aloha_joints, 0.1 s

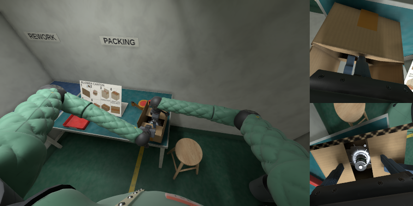R joints 58 25 -87 101 59 -85 -4, 665 37 129, 1 0 -100, -98 17 -1, 110. L joints 72 36 -125 124 -4 -76 112, 597 79 128, 76 -13 -64, 17 99 0, 0. Torso joints 916. Base. Head 5 46. Camera 146 8 876, 69 6 -72, 8 -100 0
[1.256, 0.637, -2.176, 2.162, -0.071, -1.318, 1.949, 0.00, 1.017, 0.435, -1.513, 1.757, 1.025, -1.489, -0.065, 1.00, 0.916, 0.000, 0.000, 0.000, 0.082, 0.799]

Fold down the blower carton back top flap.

[1.258, 0.661, -2.188, 2.237, -0.088, -1.373, 1.946, 0.00, 1.016, 0.434, -1.512, 1.754, 1.033, -1.490, -0.069, 1.00, 0.916, 0.000, 0.000, 0.000, 0.082, 0.799]
